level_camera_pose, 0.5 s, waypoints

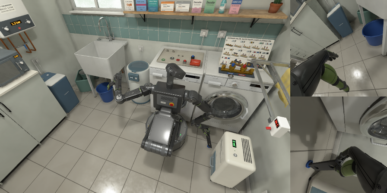R 683 1541 917, 36 55 -76, 91 -1 42, 2, tips 16 38 124, 24 55 125, 7 55 125, -10 43 56, -22 42 50. L -447 1084 1319, 1 100 0, 99 -1 -10, 96, tips 15 12 123, 21 -106 124, 4 -106 125, -13 -107 122, -28 -104 102. Base. Camera 1700, -4 68 73, 100 5 0
R671885479536555424591499542002t500500500i500500500m500500500r500500500l500500500 L388771580501600500599499490096t500500500i500500500m500500500r500500500l500500500 B500500500

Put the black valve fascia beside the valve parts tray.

R671886479536555424591499542000t501523490i498489496m498489494l501500501 L389770580501600500599499490096 B491531501
